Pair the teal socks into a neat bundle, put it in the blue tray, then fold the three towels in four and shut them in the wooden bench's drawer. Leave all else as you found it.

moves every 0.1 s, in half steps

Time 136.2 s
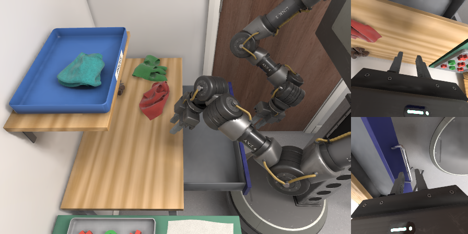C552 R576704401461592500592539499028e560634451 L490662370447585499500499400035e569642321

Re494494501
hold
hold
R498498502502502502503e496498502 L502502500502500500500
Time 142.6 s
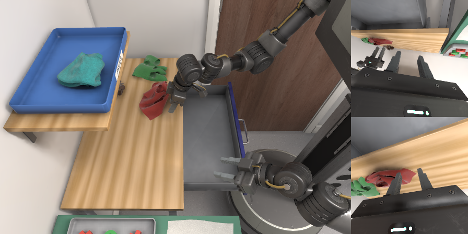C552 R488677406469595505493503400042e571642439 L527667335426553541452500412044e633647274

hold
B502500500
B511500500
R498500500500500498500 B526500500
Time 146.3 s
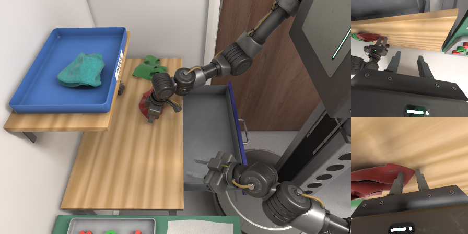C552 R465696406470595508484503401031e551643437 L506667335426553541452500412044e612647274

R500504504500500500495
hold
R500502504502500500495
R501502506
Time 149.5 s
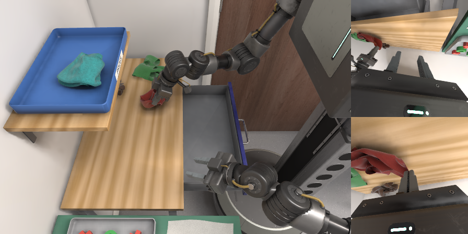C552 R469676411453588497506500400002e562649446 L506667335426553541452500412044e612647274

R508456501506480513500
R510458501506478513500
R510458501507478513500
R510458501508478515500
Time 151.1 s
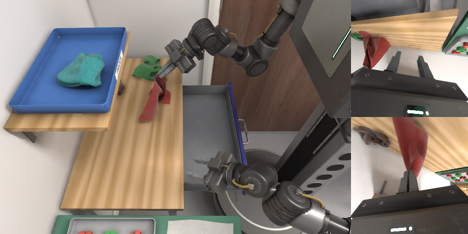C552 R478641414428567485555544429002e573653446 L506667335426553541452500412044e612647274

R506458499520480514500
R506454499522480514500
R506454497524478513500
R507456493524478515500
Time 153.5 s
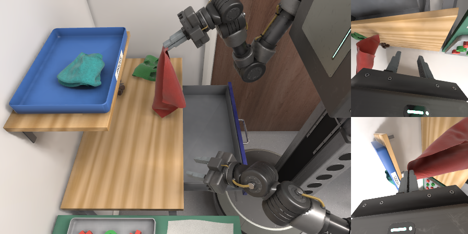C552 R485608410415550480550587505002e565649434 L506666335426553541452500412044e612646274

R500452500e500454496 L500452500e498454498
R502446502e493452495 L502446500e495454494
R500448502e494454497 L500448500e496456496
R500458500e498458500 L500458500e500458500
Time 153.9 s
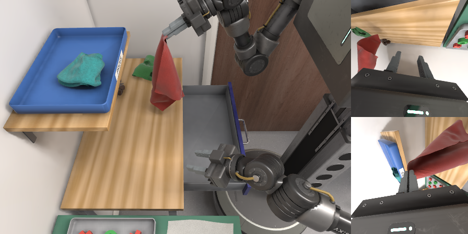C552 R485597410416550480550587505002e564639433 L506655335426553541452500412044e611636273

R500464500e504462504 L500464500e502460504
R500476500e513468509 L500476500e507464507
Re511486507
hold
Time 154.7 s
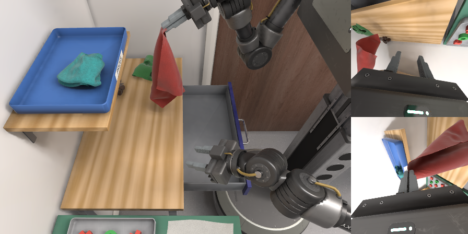C552 R485592410416550480550587505002e566633434 L505650335426553541452500412044e612629274

hold
hold
hold
hold
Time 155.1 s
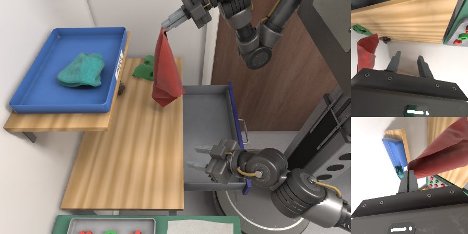C552 R485592410415550480550587505002e566633434 L506650335426553541452500412044e612629274

hold
hold
hold
hold
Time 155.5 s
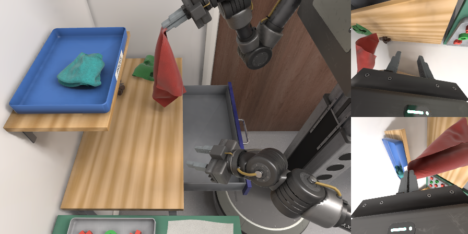C552 R485592410415550480550587505002e566633434 L506650335426553541452500412044e612629274

hold
hold
hold
hold
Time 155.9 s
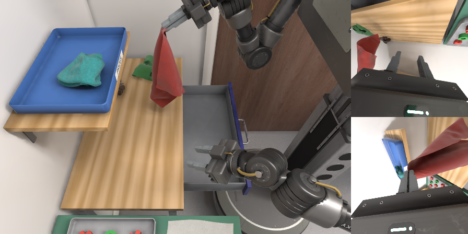C552 R485592410415550480550587505002e566633434 L506650335426553541452500412044e612629274

hold
hold
hold
hold
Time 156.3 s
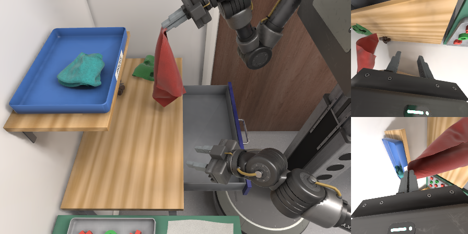C552 R485592410415550480550587505002e566633434 L506650335426553541452500412044e612629274

hold
hold
hold
hold
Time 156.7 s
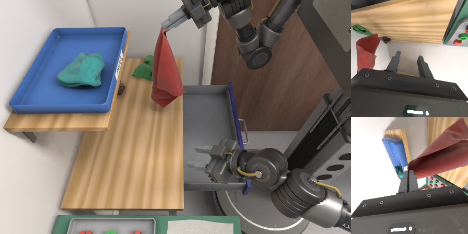C552 R485592410415550480550587505002e566632434 L506650335426553541452500412044e612629274

hold
hold
hold
hold
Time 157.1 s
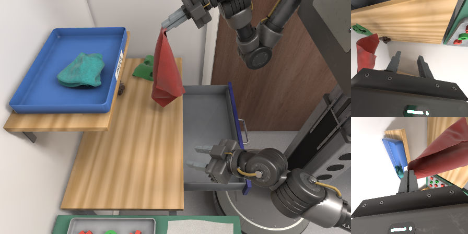C552 R485592410415550480550587505002e566632434 L506650335426553541452500412044e612629274

hold
hold
hold
hold
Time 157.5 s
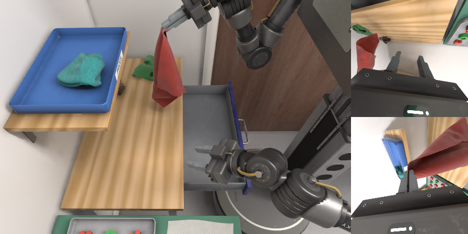C552 R485592410415550480550587505002e566632434 L506650335426553541452500412044e612629274

hold
hold
hold
hold
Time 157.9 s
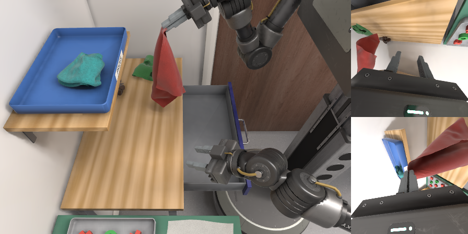C552 R485592410415550480550587505002e566632434 L506650335426553541452500412044e612629274

hold
hold
hold
hold
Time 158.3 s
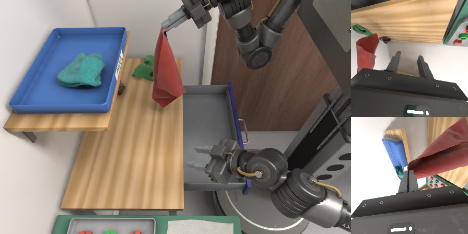C552 R485592410415550480550587505002e566632434 L506650335426553541452500412044e612629274

hold
hold
hold
hold
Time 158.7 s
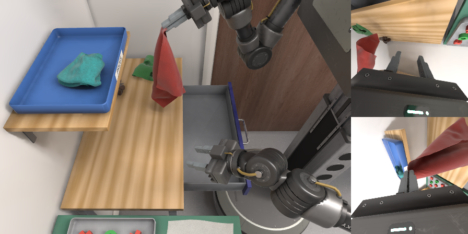C552 R485592410415550480550587505002e566632434 L506650335426553541452500412044e612629274

R498496498500498502500
R496494496500498504500 L498502502500502502500
R491490493501498508500 L496504502498506502500
R485484492501496510500 L496504502498508502500
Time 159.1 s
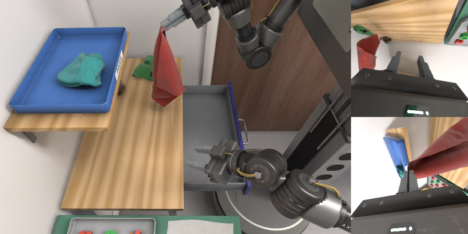C552 R484591409414547479547588505002e565632435 L505650335426553542450499413044e611629273

R480478486502494514500 L494506503498508502500
R480474480504492516500 L494508503498510504503
R479470478504490518500 L494508505501512506500
R477468472502488520500 L492508505501514506500
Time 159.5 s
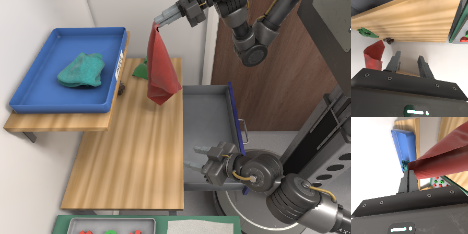C552 R480586406411538475537592510002e562631437 L504652336428551547444497417047e609628271

R478468466502486522500 L492510503499516506500
R480468466502484522500 L494510503498516504500
R487480477502488514500e487496530 L498506502500510502500
R497492490e480492555
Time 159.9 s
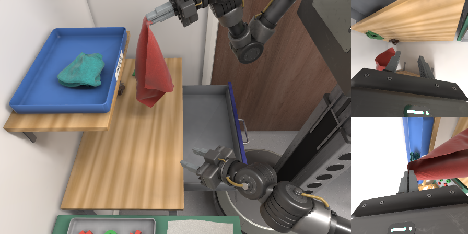C552 R475580399409527468524596514002e559630441 L503653336431549554436495423047e606627268

Re475488567
Re473484567
R499490490501496506500e453464584 L498500502500502500500
R496484478501492510500e422428615 L498502500500506502500
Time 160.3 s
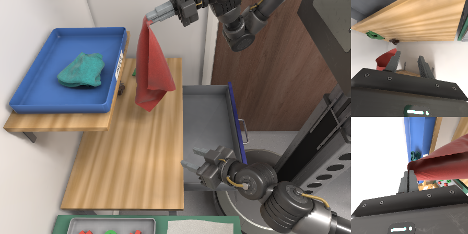C552 R476579399409526467523596514002e551625457 L503653336431549554436495423047e606627268

R494494479501490508500e433424602 L498506500500508502500
R492502481501488506500e478472541 L498508502500510502500
R493494475501486508500e509510493 L498504502500512504500
R498482460504480514500e503504492 L500506498501514506500
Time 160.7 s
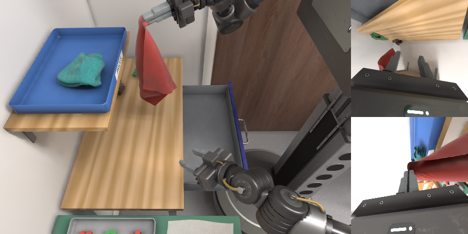C552 R474577394411520459515598516002e544618468 L502654337435547559431494428047e603626266

R499478452504474518500e490488505 L500508496503518506500
R500486450504470516500 L500508498504520504500
R504494449503468512500 L500506498504520504500
R511500453505466508500 L502504496506518503500
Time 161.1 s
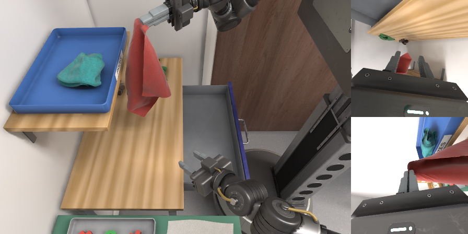C552 R474574383419512442500598520002e541614470 L502656336442543569422493438047e599623262

R519506454507464505500 L505502493506518503500
R524514459506464503500 L507500493508518503500
R524520465506466499500 L507498491508518503500
R525524473508466495500 L507496491508516503500
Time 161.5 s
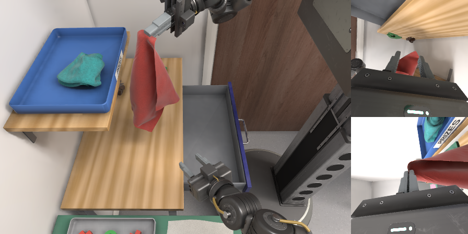C552 R478576374436513425492597524002e537609475 L503656335450538578414494449047e596621259

R528528479509466491500 L507494489510514503500
R530530485509468489500 L507492489510514503500
R531532491511470487500 L509490487510514503500
R532532498510474485500 L507488487510512501500
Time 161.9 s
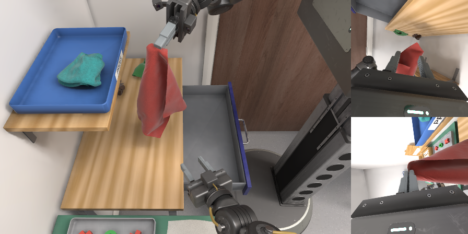C552 R484583371456523413494596528002e533603479 L505655332458530586410496457047e593618256

R531530505510476485500 L507486487512510501503
R529528507510478485500 L507488489510508501500
R525524511510480485500 L507486487510508501500
R523522512508484485500 L505486487510508501500
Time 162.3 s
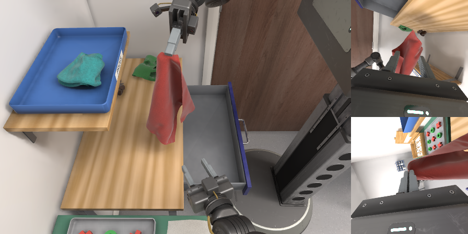C552 R490588372472532410499594534002e531597483 L506652330463524590407498463050e591616254

R519520512507486487500 L503488490508506501500
R517516512507490489500 L503492494506504501500
R513510511505492491500 L504492496506502499500
R511506507503494494500 L502494496504502500500
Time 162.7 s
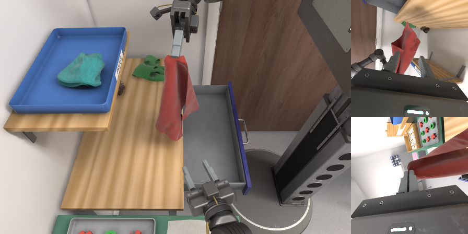C552 R494592374484539409505592539002e530595485 L507650328467518593406500466050e589615253

R506504503504496496500
R502502502
hold
L500498500
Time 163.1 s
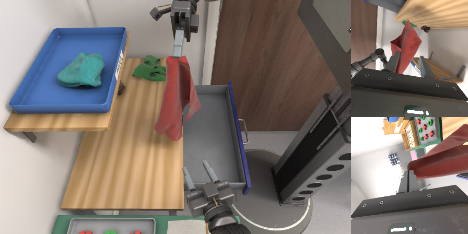C552 R495593375487541410506591540002e530594485 L507650327467518593406500467050e589615253

hold
hold
hold
hold
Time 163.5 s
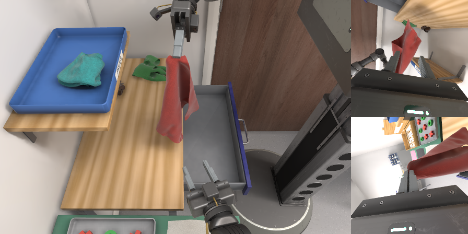C552 R495593375487541410506591540002e530594485 L507649327467518593406500467050e589615253

hold
R500500500
hold
hold
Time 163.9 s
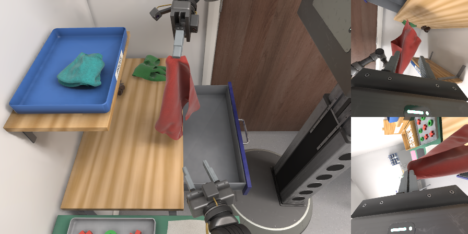C552 R495593375487541410506591540002e530594485 L507649327467518593406500467050e589615253

hold
hold
hold
hold
